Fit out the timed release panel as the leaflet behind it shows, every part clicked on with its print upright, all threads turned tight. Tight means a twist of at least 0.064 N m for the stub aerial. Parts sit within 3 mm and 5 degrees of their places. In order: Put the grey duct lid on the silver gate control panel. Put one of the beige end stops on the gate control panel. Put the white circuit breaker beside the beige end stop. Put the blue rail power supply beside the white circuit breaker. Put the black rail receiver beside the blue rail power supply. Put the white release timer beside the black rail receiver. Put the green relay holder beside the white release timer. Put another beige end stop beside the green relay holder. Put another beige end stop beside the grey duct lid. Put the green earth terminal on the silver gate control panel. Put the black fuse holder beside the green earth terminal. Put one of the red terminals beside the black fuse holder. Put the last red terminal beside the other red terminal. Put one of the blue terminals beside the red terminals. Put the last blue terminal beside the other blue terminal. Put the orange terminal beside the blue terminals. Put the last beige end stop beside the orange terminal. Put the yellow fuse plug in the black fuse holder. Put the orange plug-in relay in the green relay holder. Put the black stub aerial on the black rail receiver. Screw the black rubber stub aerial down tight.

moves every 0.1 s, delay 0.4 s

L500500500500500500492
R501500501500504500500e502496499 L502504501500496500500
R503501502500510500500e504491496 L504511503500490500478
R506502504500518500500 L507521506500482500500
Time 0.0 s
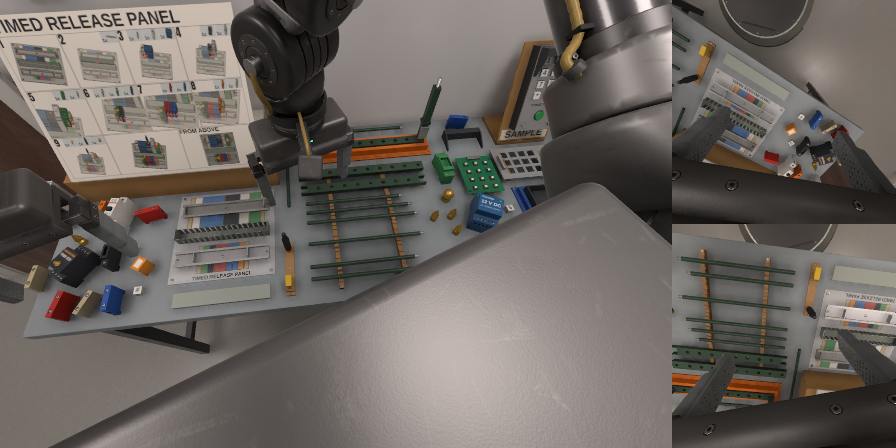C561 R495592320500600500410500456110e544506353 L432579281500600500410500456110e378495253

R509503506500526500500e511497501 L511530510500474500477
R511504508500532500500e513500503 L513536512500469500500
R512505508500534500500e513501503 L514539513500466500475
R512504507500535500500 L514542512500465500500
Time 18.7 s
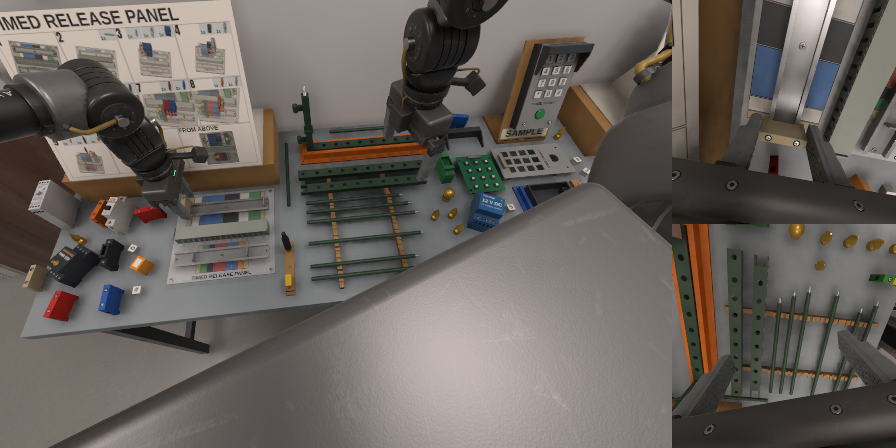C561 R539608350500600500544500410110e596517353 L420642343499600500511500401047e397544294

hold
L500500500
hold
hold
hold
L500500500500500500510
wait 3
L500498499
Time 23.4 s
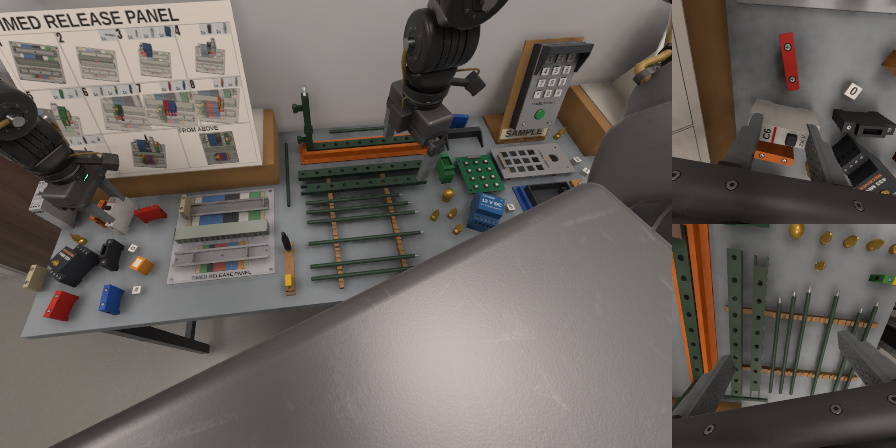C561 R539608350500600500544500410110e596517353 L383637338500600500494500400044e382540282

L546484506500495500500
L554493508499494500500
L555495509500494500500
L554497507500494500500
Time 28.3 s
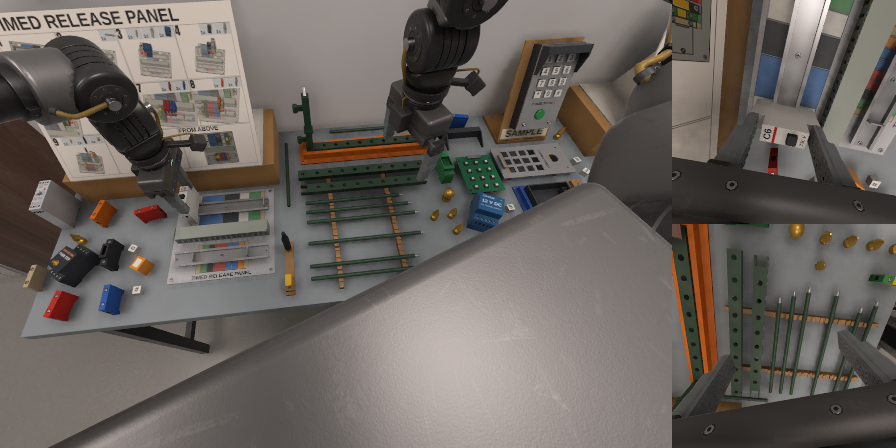C561 R539608350500600500544500410110e596517353 L422634344500600500512500401054e397540294

R533524522500508500484 L494471485499477501500e487480488
R538528525500509500500 L492478481499470500500e484483486
R538528527501509500487 L491487479500467500500e483486485
R538529526501509500500 L490493478500466500500e483490485
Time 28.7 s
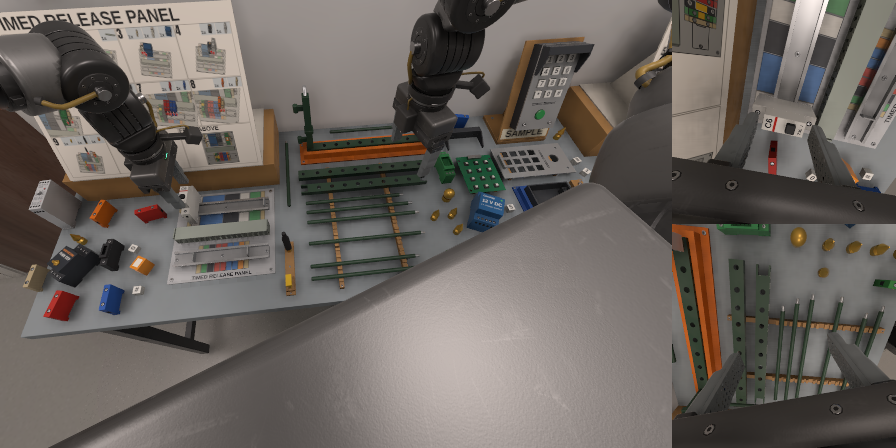C561 R543611353500600500541500409089e599519352 L422628343500600501515501401054e397536293

R538528526501509499500 L490495477500465500500e482493484
R534525523501508499500 L491495478500465499500e484491484
R528521520500507500500e514518493 L491494478500465500500
R521515515501505500500 L490494477499465500500
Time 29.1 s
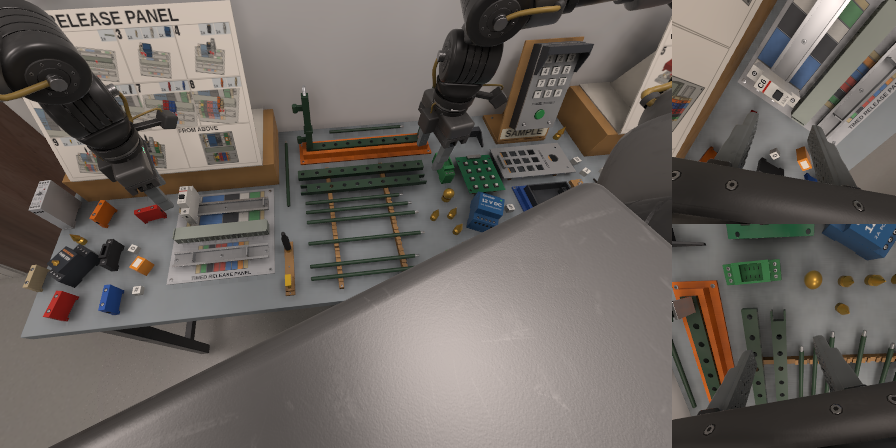C561 R559623364500600500529500404062e611529349 L419620335499600501555501417054e390529287

R514510509501503500500 L490494478499465500500e486491484
R506504504 L490494478500466500500e487489483
L490494478500466500500e485495482
R500500500 L491495478500466500500e484500482
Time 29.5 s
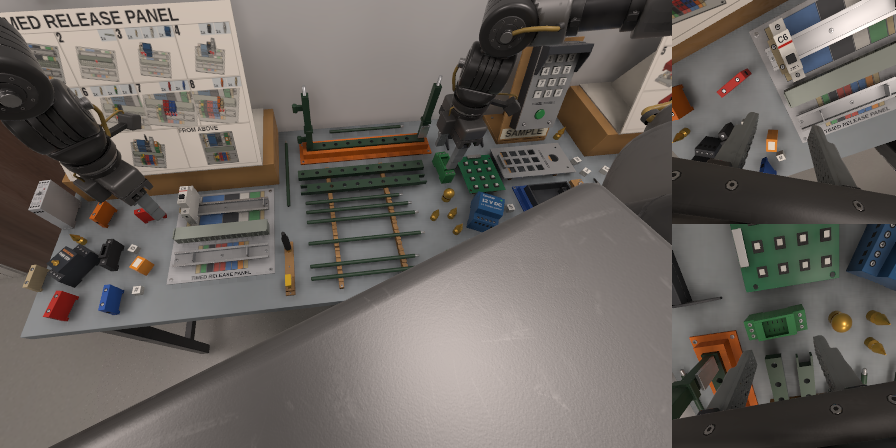C561 R572633373500600500518500402062e618537345 L415618326499600500589501454054e383526281

L491495478500465500500e486497482
L491494478500465500500e490488482
L491494478499466500500e489489481
L491494478500466499500e488495480
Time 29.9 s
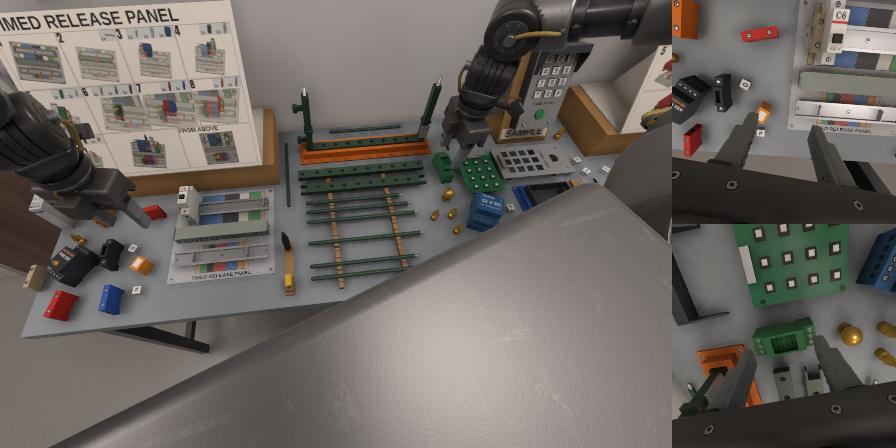C561 R575635375500600500517500401062e620539344 L411616317499600500600501502054e377523274

L490494478500465500500
L490494478500465500500
L491495478499465500500
L491495478499465500500
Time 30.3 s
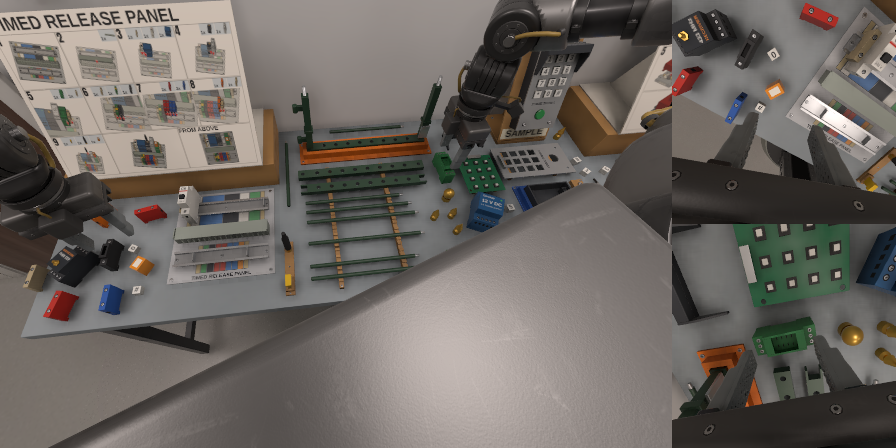C561 R575635375500600501517501401062e620539344 L407613307500600500587500550054e372520266

L491494478500466500500e490496478
L491494478500466500500e492490477
L491494478500466500500e493489477
L491494478500466500500e493492477
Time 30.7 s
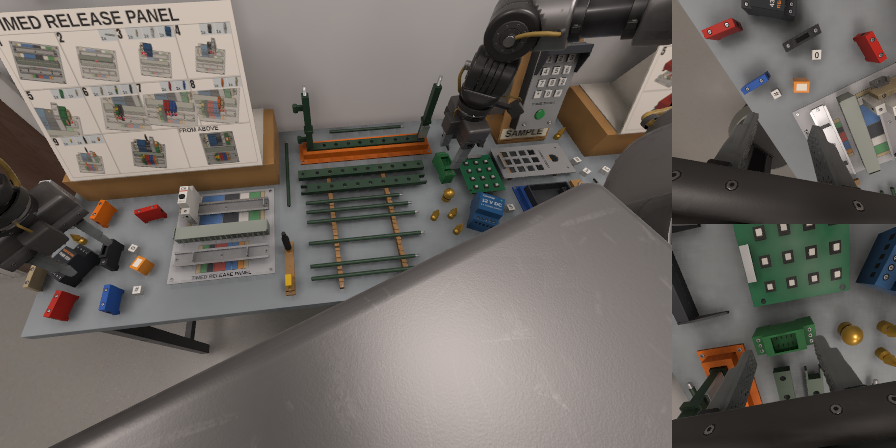C561 R575635375500600501517501401062e620539344 L403611298500600500551500586054e366520257

L491494479500466500500e492496476
L492495481499470499500e493499479
L493496484499474500500e494500483
L494497488500481500500e496500486
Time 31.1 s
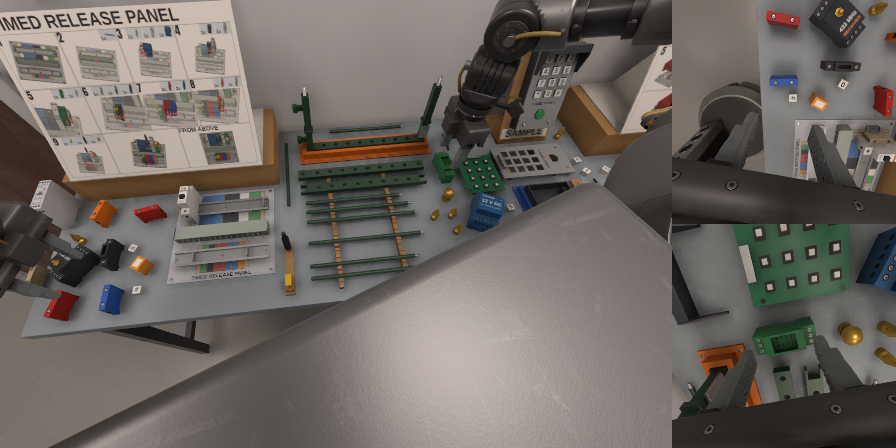C561 R575635375500600501517501401062e620539344 L399609289500600501504499600054e362518248

L497498492500488500500
L499499496500494500500
L500500499
hold
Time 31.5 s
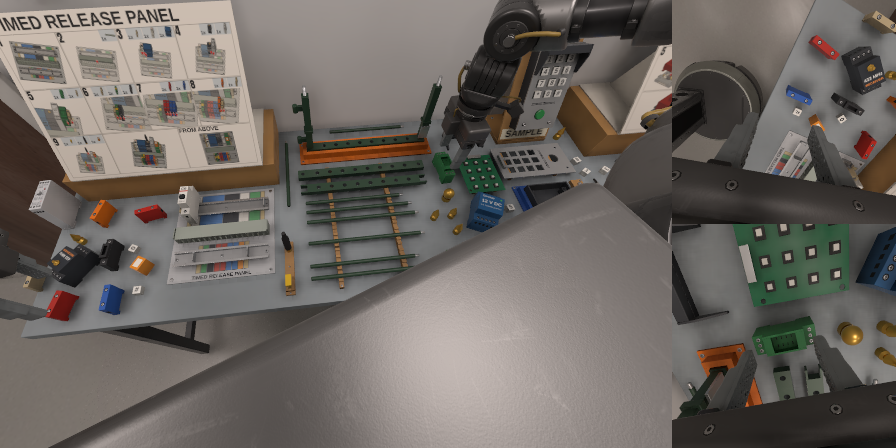C561 R575635375500600501517501401062e620539344 L396607282500600500463500593054e360517239

hold
R500501500
R500504499
R499508499499500500500
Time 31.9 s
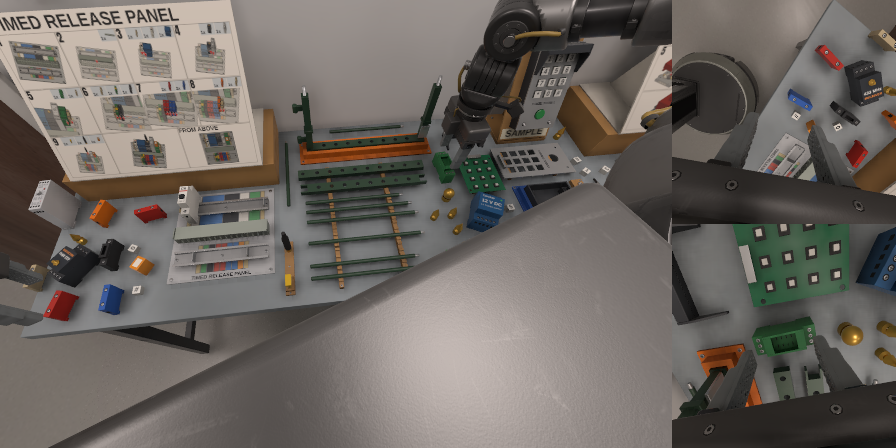C561 R575634375500600501517501401062e620539344 L396606280500600501456499590054e359517236

R499511500
R500512500
R500510500e500509501
R500506500e501508500
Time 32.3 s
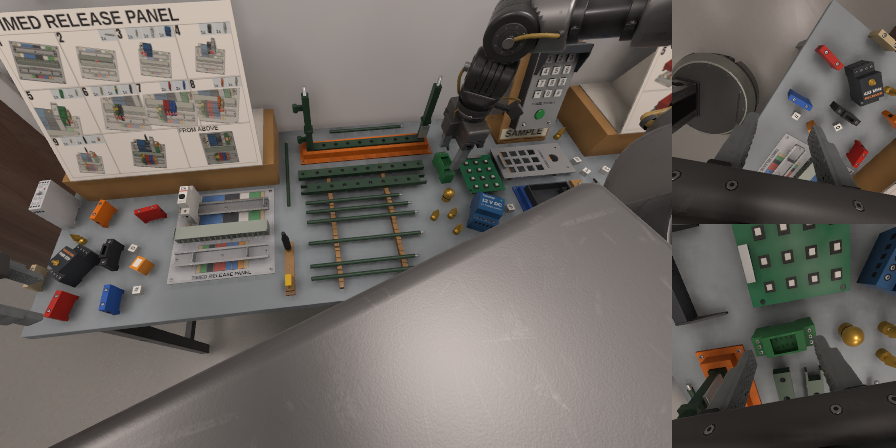C561 R575636375500600500517500401062e620539344 L396606280500600501456499590054e359517236

Re502505499
hold
hold
R500500500500500500472
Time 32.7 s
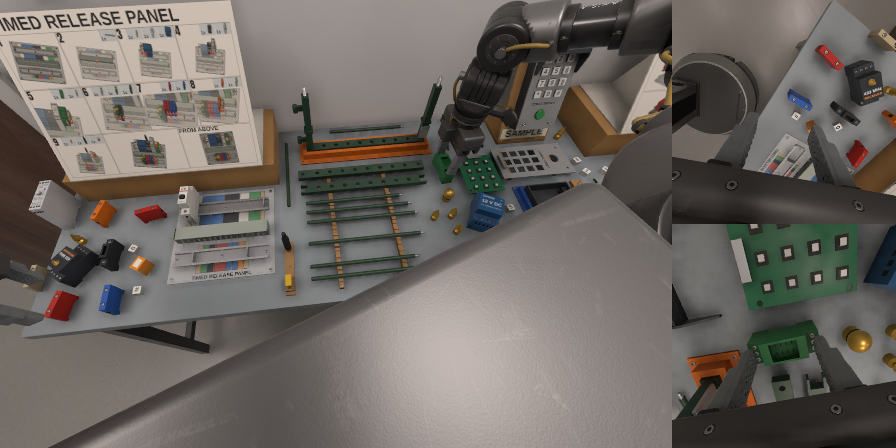C561 R574640375500600500517500401062e619542345 L396607280500600501456500590054e359517236

hold
hold
hold
hold
